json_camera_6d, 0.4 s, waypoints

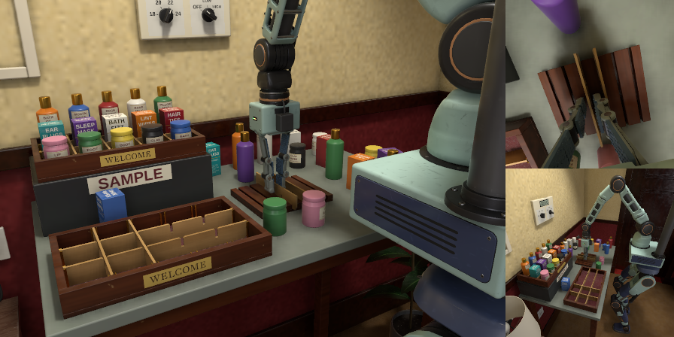R 51 30 961, 2 94 33, 88 -18 44, 17. Base. Camera 1192, -2 -94 -33
{"arm": {"position": [0.051, 0.030, 0.961], "rotation": [-0.478, -0.279, 0.833, 0.878, -0.178, 0.444], "gripper": 0.017}, "base": [0.000, 0.000, 0.000]}

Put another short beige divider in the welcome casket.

{"arm": {"position": [0.050, 0.031, 0.961], "rotation": [-0.478, -0.281, 0.832, 0.878, -0.177, 0.444], "gripper": 0.000}, "base": [0.000, 0.000, 0.000]}
